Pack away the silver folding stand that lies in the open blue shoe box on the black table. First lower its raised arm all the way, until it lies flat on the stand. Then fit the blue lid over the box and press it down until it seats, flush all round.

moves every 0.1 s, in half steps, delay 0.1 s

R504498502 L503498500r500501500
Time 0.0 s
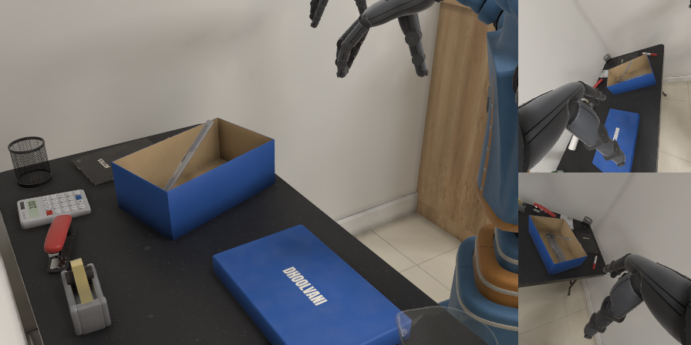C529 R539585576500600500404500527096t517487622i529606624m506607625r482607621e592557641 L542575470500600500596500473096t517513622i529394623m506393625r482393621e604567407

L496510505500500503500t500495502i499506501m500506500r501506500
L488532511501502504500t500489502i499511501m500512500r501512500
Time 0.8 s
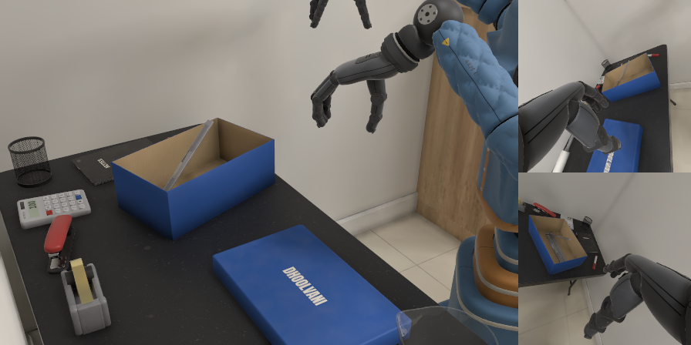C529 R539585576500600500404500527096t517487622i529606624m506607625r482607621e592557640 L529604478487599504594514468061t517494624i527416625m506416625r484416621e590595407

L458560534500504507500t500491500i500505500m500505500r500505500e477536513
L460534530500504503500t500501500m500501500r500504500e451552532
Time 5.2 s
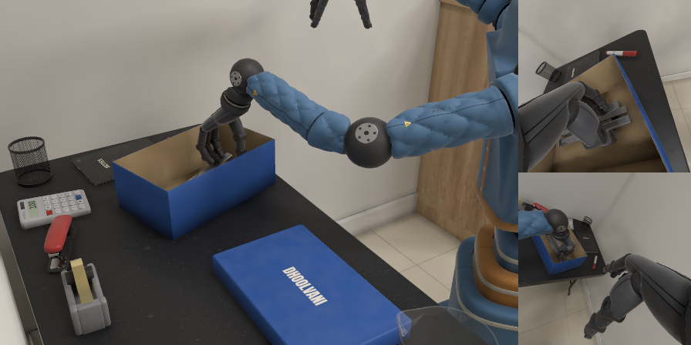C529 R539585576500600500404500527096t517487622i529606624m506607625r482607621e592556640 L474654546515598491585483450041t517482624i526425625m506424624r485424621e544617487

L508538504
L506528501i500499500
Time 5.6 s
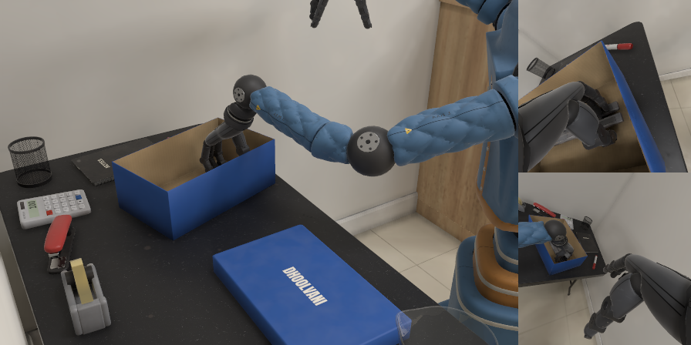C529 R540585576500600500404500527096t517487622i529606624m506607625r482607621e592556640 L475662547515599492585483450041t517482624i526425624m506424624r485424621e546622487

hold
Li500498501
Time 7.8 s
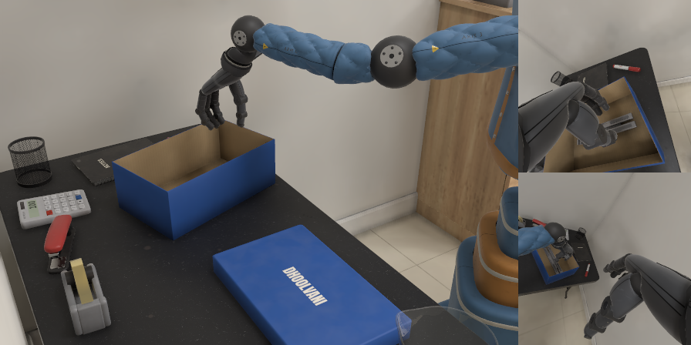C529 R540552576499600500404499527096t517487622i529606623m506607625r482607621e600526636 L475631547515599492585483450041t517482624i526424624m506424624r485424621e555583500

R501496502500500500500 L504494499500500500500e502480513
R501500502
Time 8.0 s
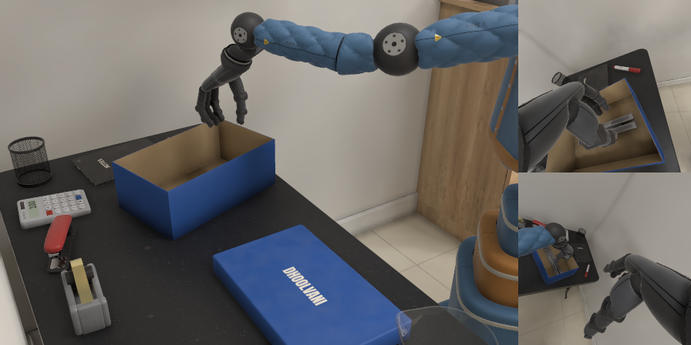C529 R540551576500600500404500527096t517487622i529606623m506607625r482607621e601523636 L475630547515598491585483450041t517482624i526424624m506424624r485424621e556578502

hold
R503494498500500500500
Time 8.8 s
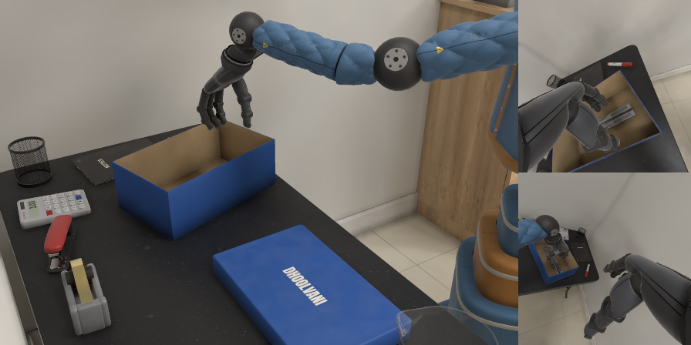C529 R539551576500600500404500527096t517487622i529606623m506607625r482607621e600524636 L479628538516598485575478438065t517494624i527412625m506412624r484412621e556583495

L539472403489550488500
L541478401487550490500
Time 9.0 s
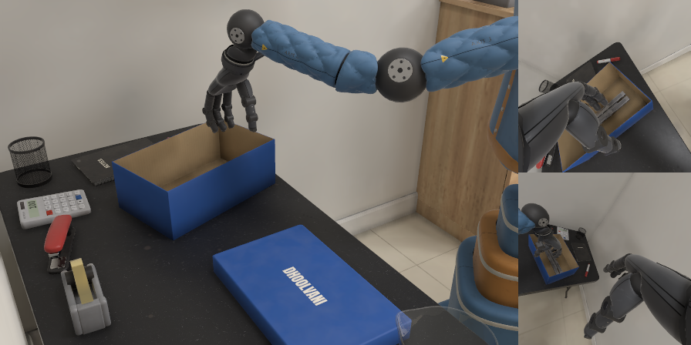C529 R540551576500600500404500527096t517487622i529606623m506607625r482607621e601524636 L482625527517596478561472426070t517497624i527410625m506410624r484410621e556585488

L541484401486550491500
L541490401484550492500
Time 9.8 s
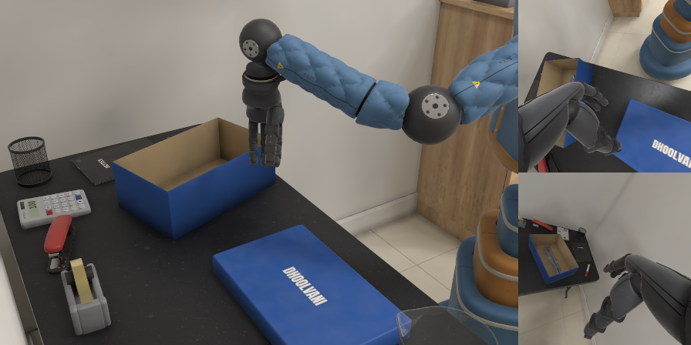C529 R539551576500600500404500527096t517487622i529606623m506607625r482607621e601524636 L498624482494587450493450414071t517497624i527410625m506410624r484410621e561591458

L545526401484550502500e544492406
L543530407485550504500
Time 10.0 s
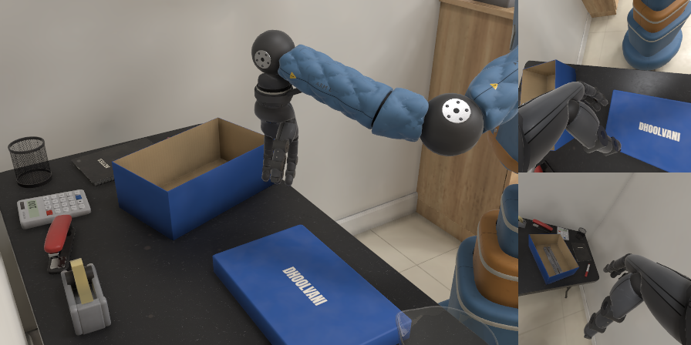C529 R539551576500600500404500527096t517487622i529606623m506607625r482607621e600524636 L502627471483583447478444420071t517497624i527410625m506410624r484410621e565590446

L539532413486548505500
L535534423486548508500
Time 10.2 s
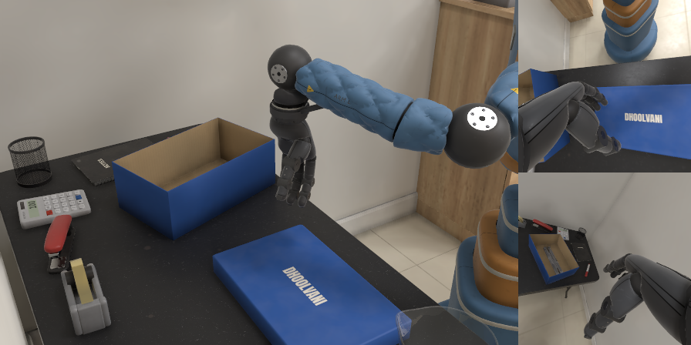C529 R539551576500600500404500527096t517487622i529606623m506607625r482607621e600524636 L506631461471580447464440429071t517497624i528410625m506410624r484410621e571590436

L529538435487548510500
L527540442487548510500
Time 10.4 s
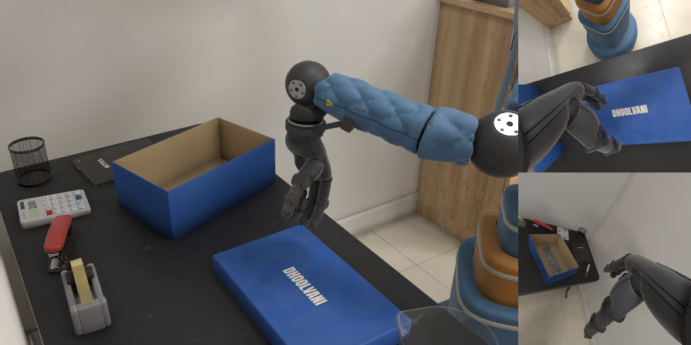C529 R539551576500600500404500527096t517487622i529606623m506607625r482607621e600524636 L509635452459576449454435440071t517497624i527410625m506410624r484410621e577589428

L526542445488548511500
L522536456492542509500
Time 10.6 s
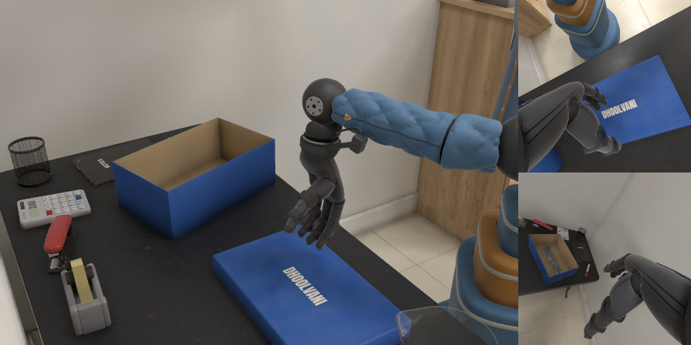C529 R539551576500600500404500527096t517487622i529606623m506607625r482607621e600524636 L511640446447572455447430452071t517497624i528410625m506410624r484410621e584588421

L517524470492530506500
L510512483495518504500
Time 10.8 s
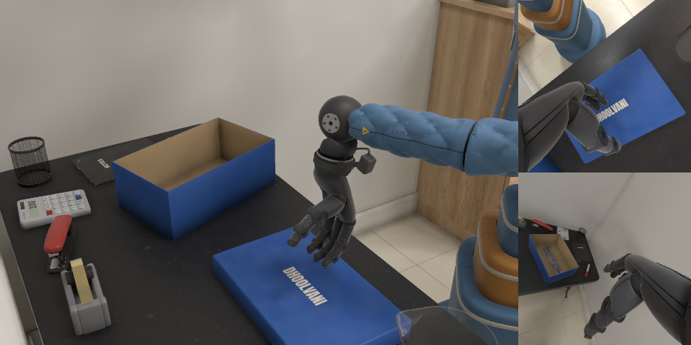C529 R540551576500600500404500527096t517487622i529606623m506607625r482607621e600524636 L513644442438568461443427463071t517497624i527410625m506410624r484410621e589585416

hold
L503496500
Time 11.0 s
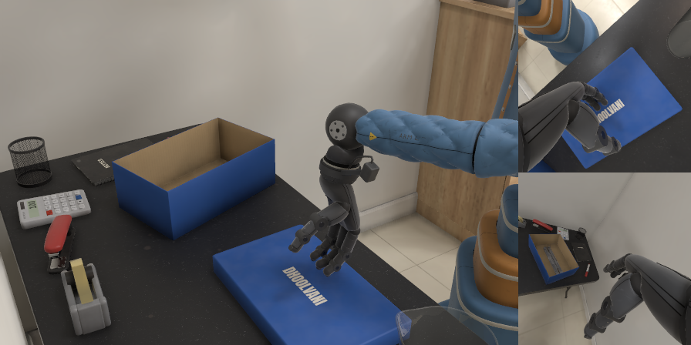C529 R539551576500600500404500527096t517487622i529606623m506607625r482607621e600524636 L514645440436567464441426467070t517497624i527410625m506410624r484410621e591584414

hold
hold
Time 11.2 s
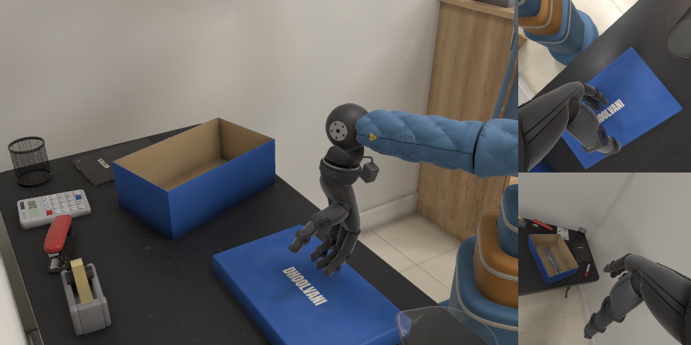C529 R539551576500600500404500527096t517487622i529606623m506607625r482607621e600524636 L514645440436567464441426467071t517497624i527410625m506410624r484410621e591583414

hold
hold
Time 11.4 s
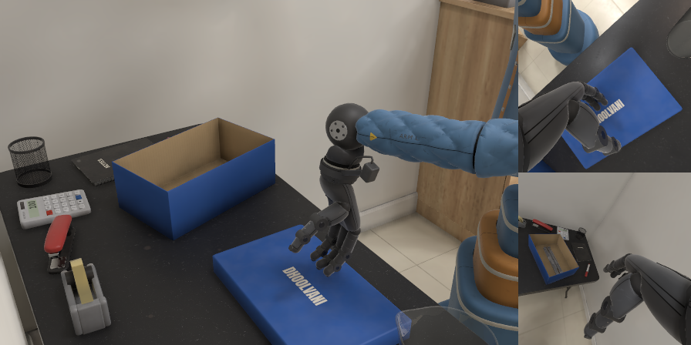C529 R539551576500600500404500527096t517487622i529606623m506607625r482607621e600524636 L514645440436567464441426467071t517497624i527410625m506410624r484410621e591583414

hold
L501496502
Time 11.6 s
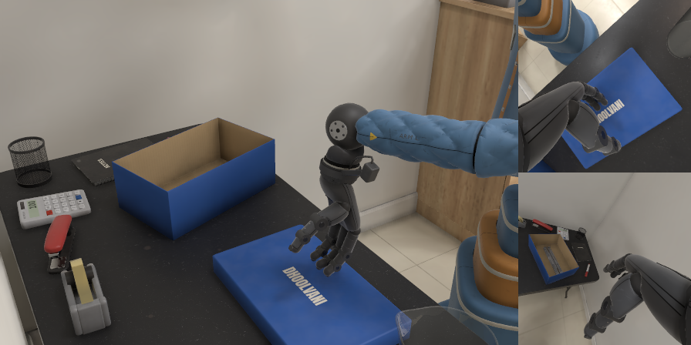C529 R539551576500600500404500527096t517487622i529606623m506607625r482607621e600524636 L514645440436567464441426467071t517497624i528410625m506410624r484410621e591583414

hold
hold
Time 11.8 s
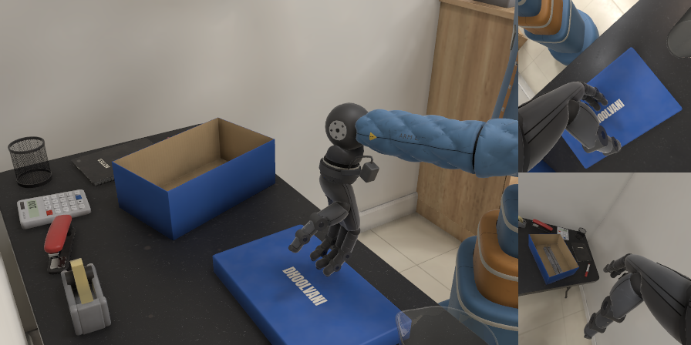C529 R539551576500600500404500527096t517487622i529606623m506607625r482607621e600524636 L514645440436567464441426467071t517497624i527410625m506410624r484410621e591583414

L501500502
L500510503
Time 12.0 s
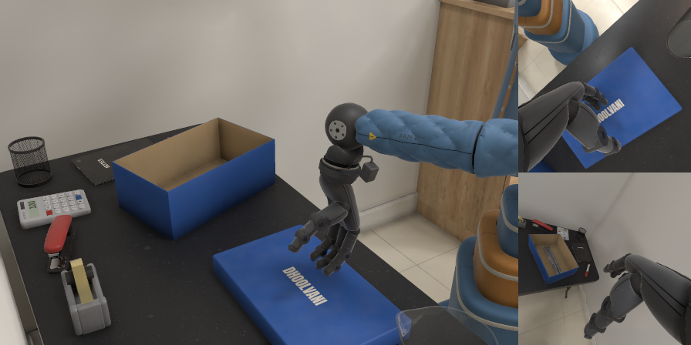C529 R539551576500600500404500527096t517487622i529606623m506607625r482607621e600524636 L514645440436567464441426467071t517497624i527410625m506410624r484410621e591584414

L501522504500500503500
L501528504
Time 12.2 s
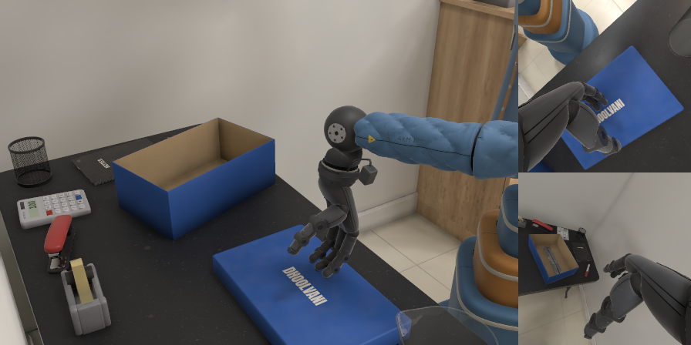C529 R539551576500600500404500527096t517487622i529606623m506607625r482607621e600524636 L513647440436567463442426467071t517497624i527410625m506410624r484410621e591584414

L502526503e498524511
L504516502
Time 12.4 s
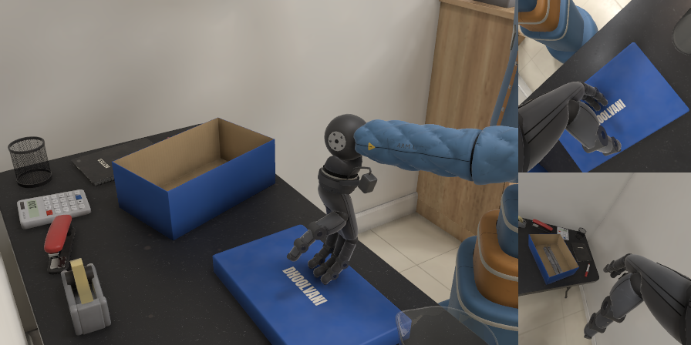C529 R539551576500600500404500527096t517487622i529606623m506607625r482607621e600524636 L513651441435567463442425467070t517497624i528410625m506410624r484410621e591586415

L509506506
L525502513m500498500
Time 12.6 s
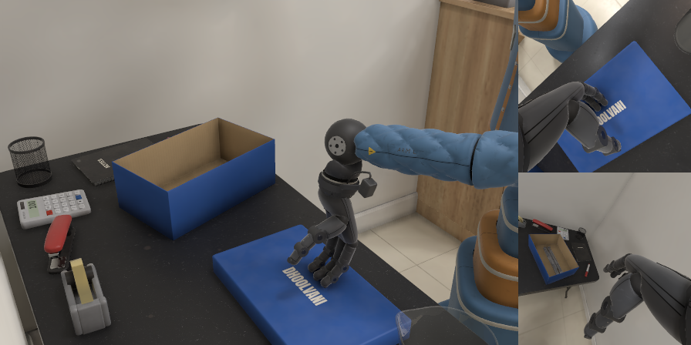C529 R540551576500600500404500527096t517487622i529606623m506607625r482607621e600524636 L513652441435567463442425467069t517497624i527411625m506412624r484410621e592588416

L541502521i500498500
L548502527i500497500m500495500
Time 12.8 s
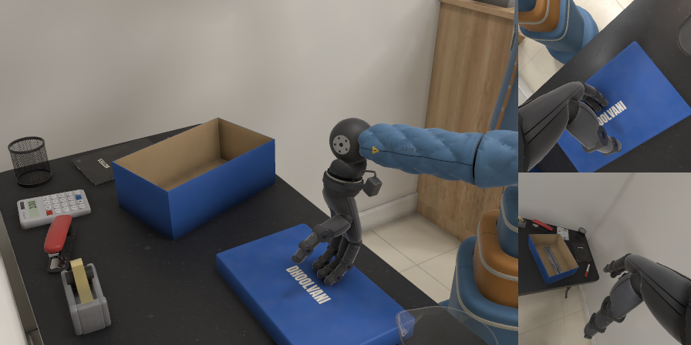C529 R539551576500600500404500527096t517487622i529606623m506607625r482607621e600524636 L516652443435567464442425467068t517497624i527412625m506413624r484410621e592587415

L552502529
L556502531i500496500m500494500
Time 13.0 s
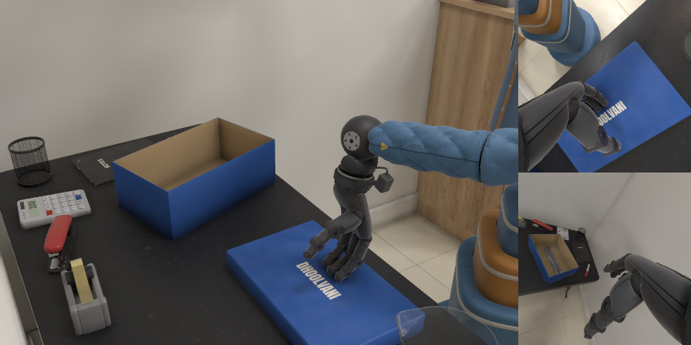C529 R540551576500600500404500527096t517487622i529606623m506607625r482607621e600524636 L521652445435566463443425467068t517497624i527412625m506413624r484410621e594586414

L556502531i500495500
L554502532m500493500
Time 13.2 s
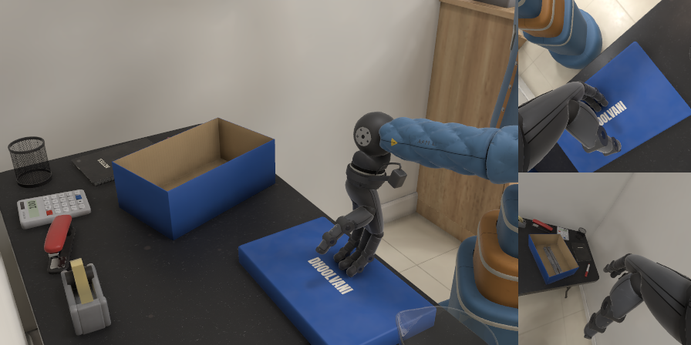C529 R539551576500600500404500527096t517487622i529606623m506607625r482607621e600524636 L527652448435566463443425467068t517497624i527412625m506413624r484410621e596585412

L555502529m500492500
L555502529i501494500
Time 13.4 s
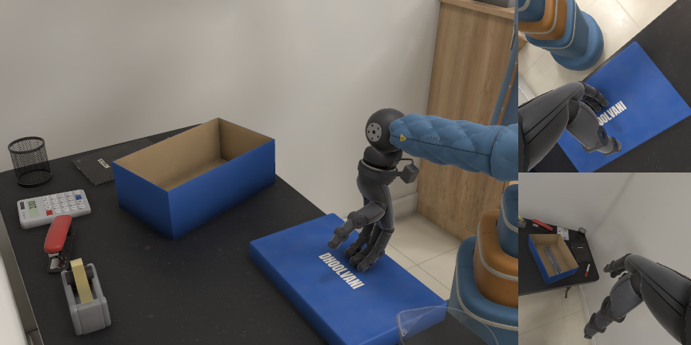C529 R539551576500600500404500527096t517487622i529606623m506607625r482607621e600524636 L532652452435566464443425467069t517497624i527412625m506412625r484410621e597584411

L552502529m500492500
L540500520i501494499
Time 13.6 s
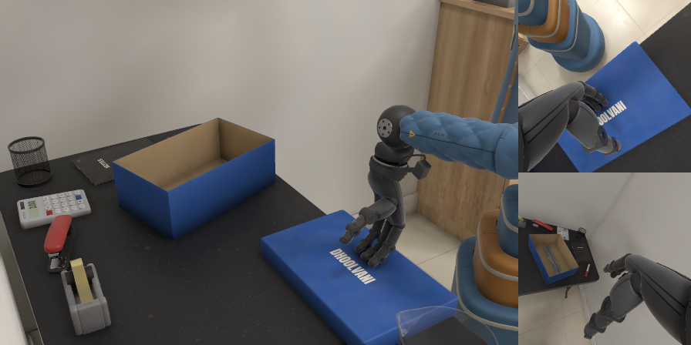C529 R539551576500600500404500527096t517487622i529606623m506607625r482607621e600524636 L537652454435566464443425467069t517497624i527412625m506411625r484410621e598583410

L525496513m500493500
L520482513498500501500i501494499
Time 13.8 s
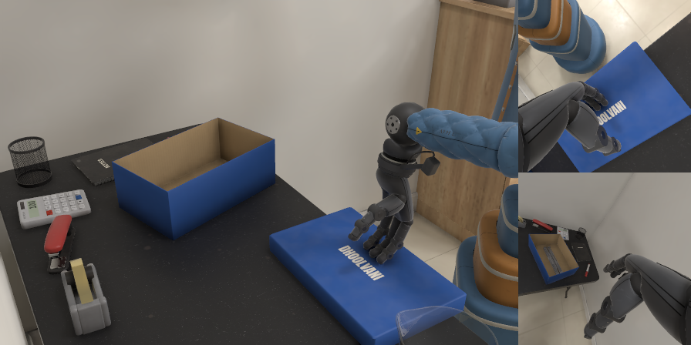C529 R539551576500600500404500527096t517487622i529606623m506607625r482607621e600524636 L540652456435566463442425467071t517497624i527410625m506409625r484410621e598583410

L524472522496500505500
L543474543491500512500i500501500m500502500
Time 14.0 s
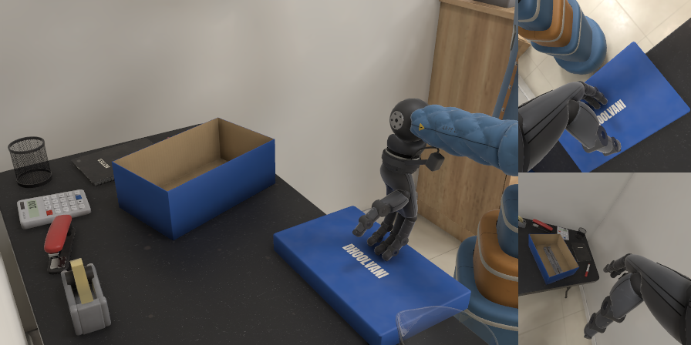C529 R539551576500600500404500527096t517487622i529606623m506607625r482607621e600524636 L542650458434566463443425467075t517497624i528406624m506404625r484410621e599583410

L564488565489500516500i500504500m500505500
L570496572487500520500
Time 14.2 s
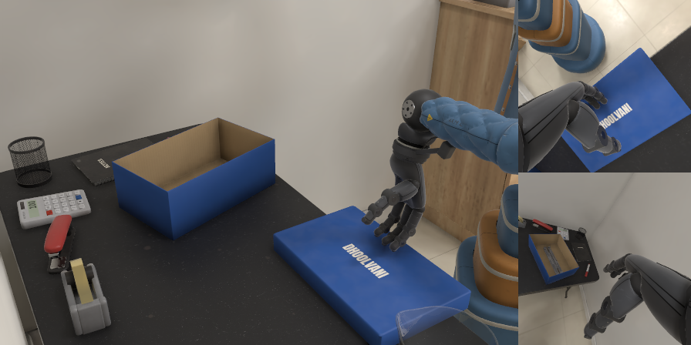C529 R539551576500600500404500527096t517487622i529606623m506607625r482607621e600524636 L548647463431561461447421470075t517497624i528406624m506405625r484410621e598585411

L565506569487500522500m500503500
L550528553487500525500
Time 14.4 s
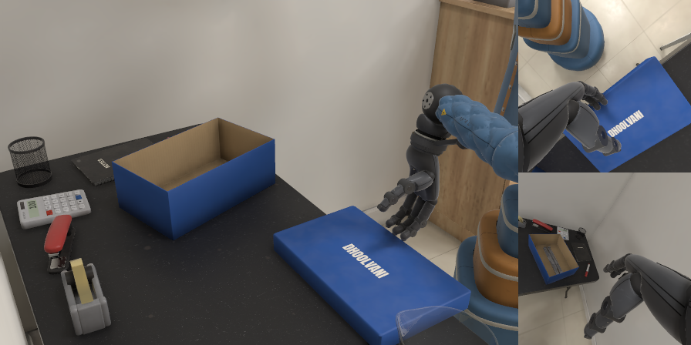C529 R540551576500600500404500527096t517487622i529606623m506607625r482607621e600524636 L555647471426553458453415474072t517497624i528409624m506409625r484410621e598593415

L532552536485500529500
L519566526481500532500
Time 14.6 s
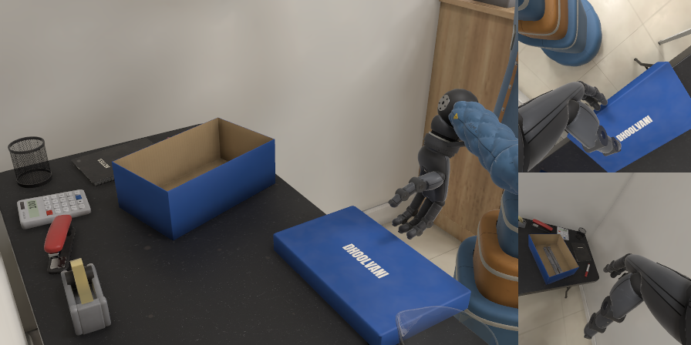C529 R539551576500600500404500527096t517487622i529606623m506607625r482607621e600524636 L559652476422543456462410479071t517497624i528409624m506409625r484410621e599603421

L516568521483500530500
L512558516487500525500
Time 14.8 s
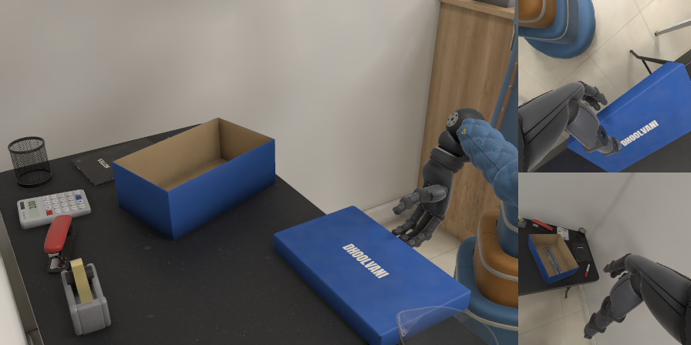C529 R539551576500600500404500527096t517487622i529606623m506607625r482607621e600524636 L561659478417530453474405485071t517497624i528409624m506409625r484410621e601610426

L508542511489500518500
L505520506493500510500
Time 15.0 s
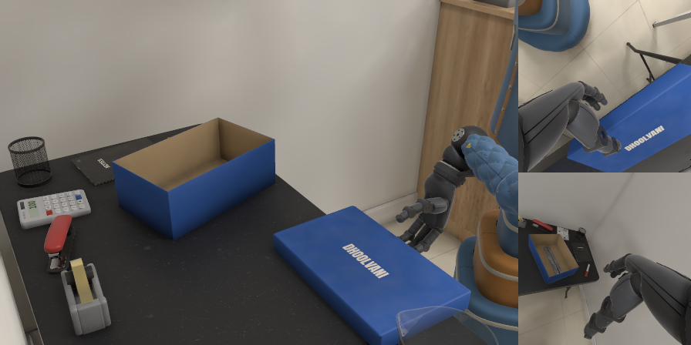C529 R540551576500600500404500527096t517487622i529606623m506607625r482607621e600524636 L562666480415519451484402491071t517497624i528409624m506409625r484410621e604617432

hold
hold
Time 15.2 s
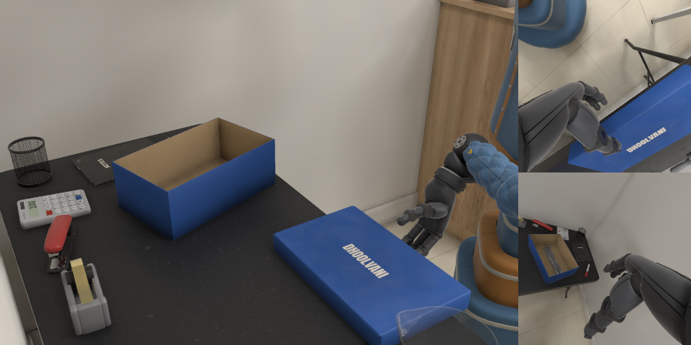C529 R539551576500600500404500527096t517487622i529606623m506607625r482607621e600524636 L562667480414517451485401492071t517497624i528409624m506409625r484410621e605618433

L502498499
hold
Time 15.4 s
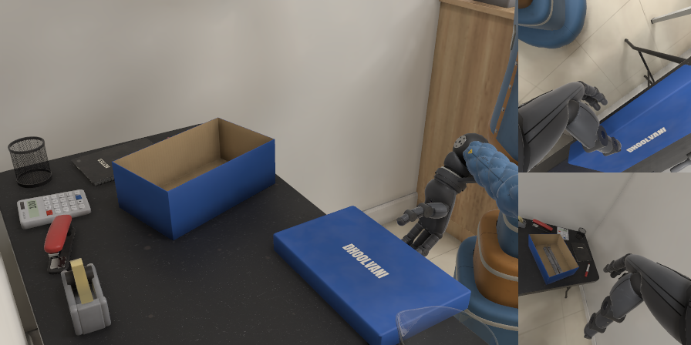C529 R539551576500600500404500527096t517487622i529606623m506607625r482607621e600524636 L562667480414517451485401492071t517497624i528409624m506409625r484410621e605618433

hold
hold
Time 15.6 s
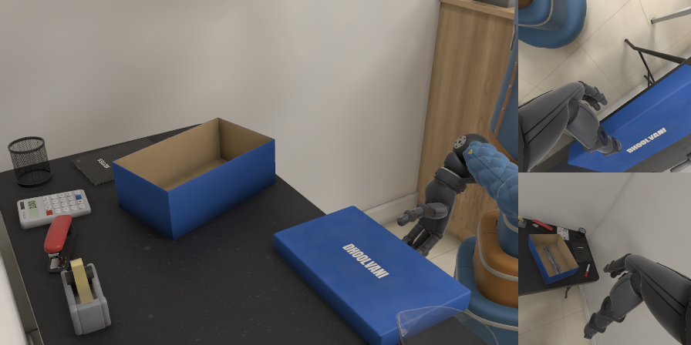C529 R539551576500600500404500527096t517487622i529606623m506607625r482607621e600524636 L562667480414517451485401492071t517497624i528409624m506409625r484410621e605618432

L492496496t500495500i499507500m500505500r500505500
L484496492
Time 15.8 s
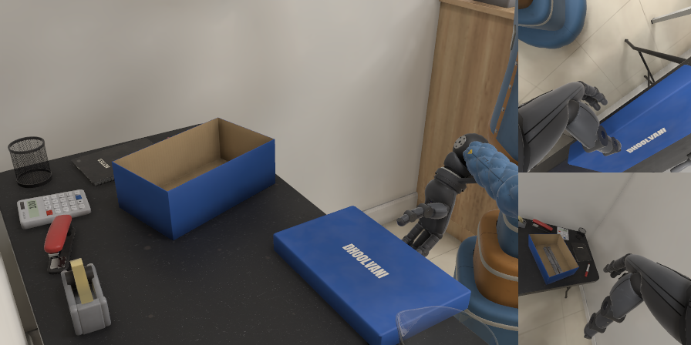C529 R539551576500600500404500527096t517487622i529606623m506607625r482607621e600524636 L562667480414517451485401492071t517497624i528409624m506409625r484410621e605618432

L480498490503500500500m500505500
L483498490t500496500i499506500m500505500r500505500
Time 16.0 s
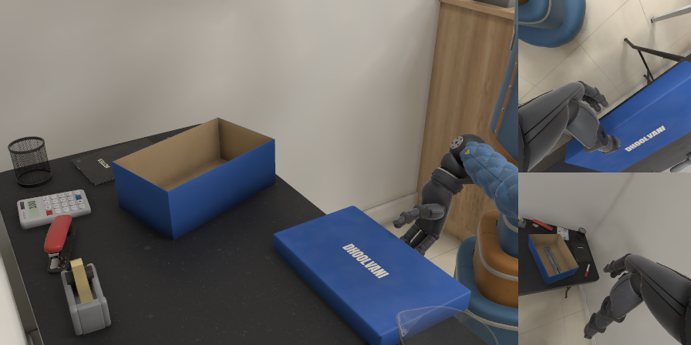C529 R539551576500600500404500527096t517487622i529606623m506607625r482607621e600524636 L560667479414517451485401491062t517493624i527415624m506413625r484414621e604617432

L490496493t500496500i499506500m500505500r500505500
Lt500496500m500505500r500505500
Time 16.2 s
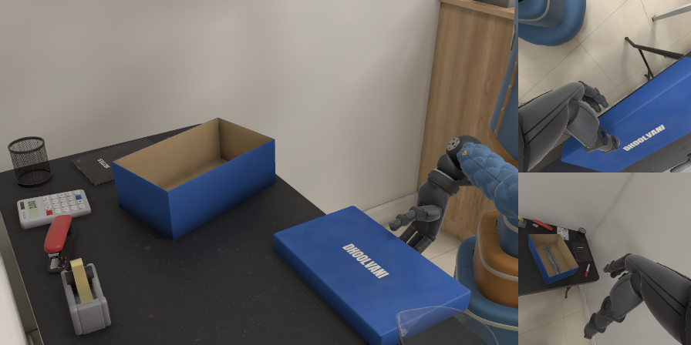C529 R539551576500600500404500527096t517487622i529606623m506607625r482607621e600524636 L558667478414518451485402491058t517492624i527418624m506416625r484416621e603616431

Lt500496500i500505500m500505500r500505500
L503498500t500496500i500505500m500505500r500505500
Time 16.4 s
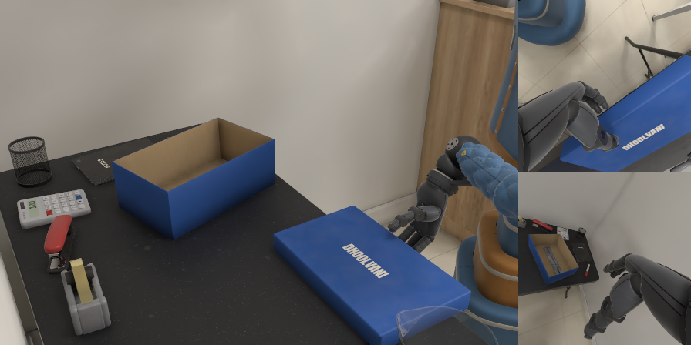C529 R539551576500600500404500527096t517487622i529606623m506607625r482607621e600524636 L558667478414518451485402491053t517489624i526421624m506419625r484419621e603616430

Lt500496500m500505500r500505500
Lt500496500i500504500m500505500r500505500
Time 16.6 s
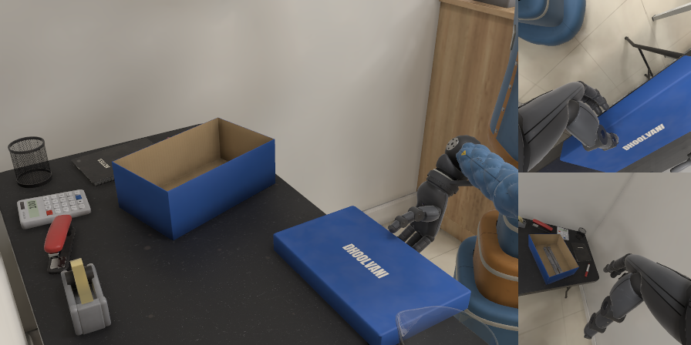C529 R539551576500600500404500527096t517487622i529606623m506607625r482607621e600524636 L558667478414518451485402491047t517487624i526424624m506422625r485422621e603616430

Lt500496500i500504500m500505500r500505500
Lt500496500i500504500m500505500r500505500
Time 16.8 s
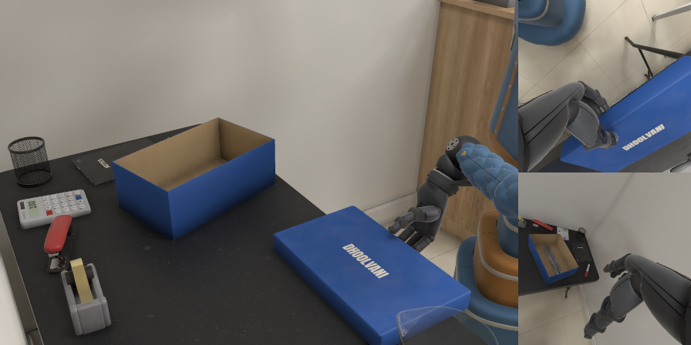C529 R539551576500600500404500527096t517487622i529606623m506607625r482607621e600524636 L558667478414518451485402491042t517485624i526426624m506425625r485425621e603616430

Lt500495500i500504500m500505500r500505500
Lt500495500i500504500m500505500r500505500
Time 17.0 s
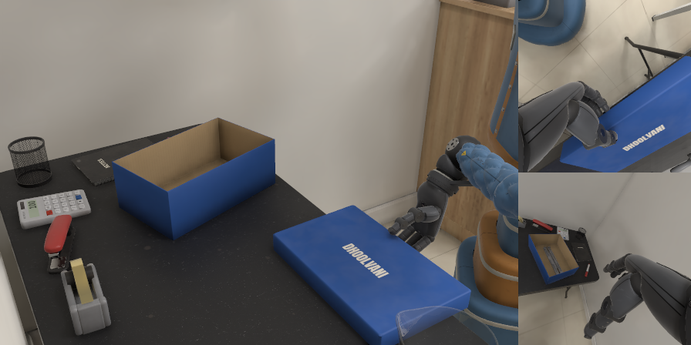C529 R539551576500600500404500527096t517487622i529606623m506607625r482607621e600524636 L558667478414518451485402491037t517482624i526429624m506428625r485428621e603616430

Lt500495500i500504500m500506500r500505500
Lt499500500i500501500m500501500r500506500
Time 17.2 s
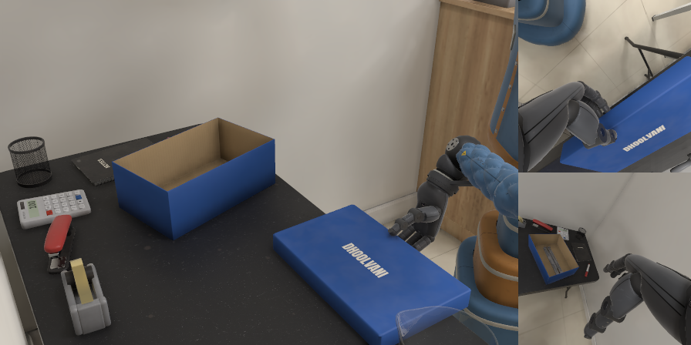C529 R539551576500600500404500527096t517487622i529606623m506607625r482607621e600524636 L558667478414518451485402491033t517481624i526431625m506431625r486432621e603616430

Lt500490498i500504499m500502499r500502499
Lt501479495i499508498m500504498r500503499
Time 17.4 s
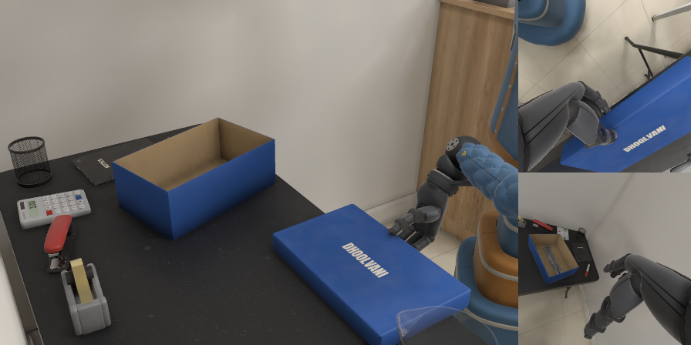C529 R539551576500600500404500527096t517487622i529606623m506607625r482607621e600524636 L558667478414518451485402491033t517481624i525431625m506431625r486433622e603616430

Lt503472492i499513496m500507497r500504499
Lm500508497r500504499
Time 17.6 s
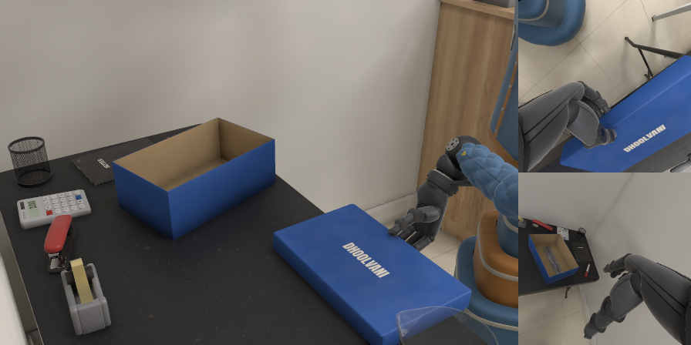C529 R539551576500600500404500527096t517487622i529606623m506607625r482607621e600524636 L558667478414518451485402491030t517478623i525432624m506431625r486433621e603616430

Lt503474493i499515496m500510497
Lr500504499
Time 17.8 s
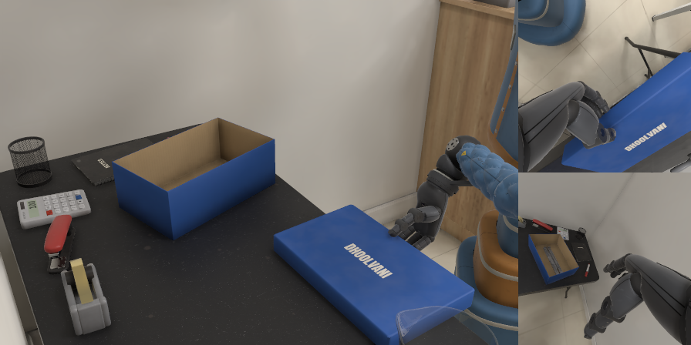C529 R539551576500600500404500527096t517487622i529606623m506607625r482607621e600524636 L558667478414518451485402491029t517478623i525432624m506432625r486433621e603616430

Lm500509497
Li499514496
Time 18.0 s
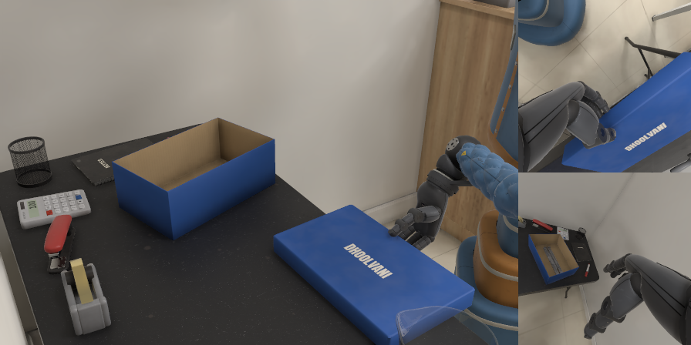C529 R539551576500600500404500527096t517487622i529606623m506607625r482607621e600524636 L558667478414518451485402491029t517478623i525432624m506432625r486433621e603616430

hold
L504496502504500492500
